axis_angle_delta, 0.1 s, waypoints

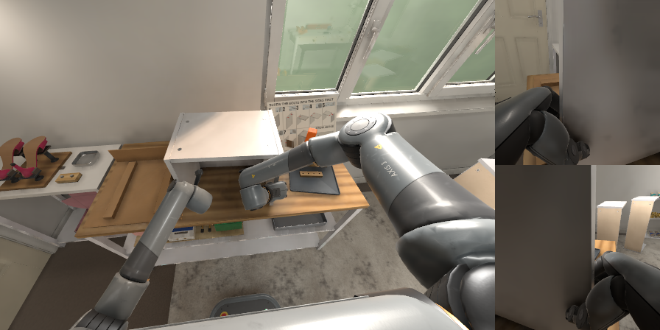R 546 -170 895, 64 -3 -77, -4 -100 1, 12, tips 17 33 123, 25 61 125, 6 61 124, -14 61 121. L 567 213 897, 64 -3 -76, -5 -100 0, 12, tips 16 -31 123, 25 -59 125, 6 -59 124, -14 -42 56. Base. Head -6 49. Camera 125 -10 1526, 66 -7 -75, -11 -99 0

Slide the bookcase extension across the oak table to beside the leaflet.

right position: 3.0 1.0 0.0; rotation: -0.03 -0.27 0.96 1.8; gripper: 0.0; thumb: 0.6 3.3 -1.5; index: -0.2 -2.0 -0.8; middle: 0.0 -0.9 -0.4; ring: 0.0 -0.6 -0.2
left position: 1.6 0.7 0.0; rotation: 0.13 -0.03 -0.99 1.1; gripper: 0.1; thumb: 0.5 -3.4 -1.6; index: -0.2 2.1 -0.9; middle: 0.0 1.5 -0.8; ring: 0.0 0.1 0.2
base: 0.0 0.0 0.0
head: -0.4 0.0
